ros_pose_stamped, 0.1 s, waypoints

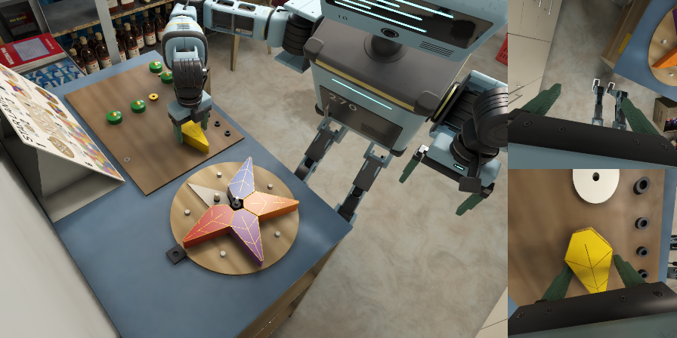R 437 -356 34, 0 0 -100, -98 20 0, 76. L 377 251 238, 0 0 -100, 0 -100 0, 110. Base. Camera 934 151 784, -53 -30 -79, -59 80 9
right_pose: {position: {x: 0.4370, y: -0.3562, z: 0.0344}, orientation: {x: -0.632, y: 0.775, z: 0.001, w: 0.000}}
right_gripper: {position: 0.0758}
left_pose: {position: {x: 0.3765, y: 0.2513, z: 0.2379}, orientation: {x: 1.000, y: 0.000, z: 0.000, w: 0.000}}
left_gripper: {position: 0.1100}
base: {forward: 0.0000, left: 0.0000, turn_left: 0.000}

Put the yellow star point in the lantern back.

right_pose: {position: {x: 0.4373, y: -0.3559, z: 0.0355}, orientation: {x: -0.637, y: 0.771, z: 0.000, w: -0.001}}
right_gripper: {position: 0.0358}
left_pose: {position: {x: 0.3765, y: 0.2514, z: 0.2380}, orientation: {x: 1.000, y: 0.000, z: 0.000, w: 0.000}}
base: {forward: -0.0001, left: 0.0002, turn_left: 0.001}
